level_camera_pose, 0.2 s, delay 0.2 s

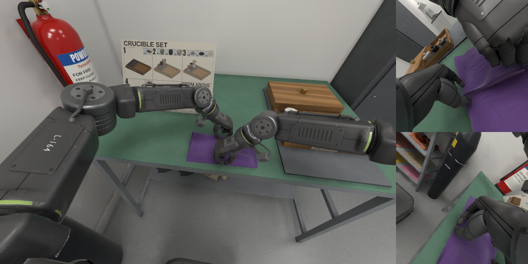R 84 466 307, 0 100 0, -100 0 8, 0, tips 13 26 103, 15 40 100, 5 36 60, -8 34 53, -18 33 48. L 96 464 425, 0 100 0, -100 0 2, 13, tips 13 -22 105, 13 -59 105, 5 -36 63, -8 -33 56, -18 -33 50. Base. Camera 477, 0 72 70, 100 0 0
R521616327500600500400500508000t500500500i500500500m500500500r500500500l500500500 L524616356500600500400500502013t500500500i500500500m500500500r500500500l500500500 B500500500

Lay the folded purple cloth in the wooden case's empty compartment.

R521617327500600500400500508000t501515496i501491497m500500496r500500497l500500497 L524617356500600500400500502004t500491498i500505499l501500499
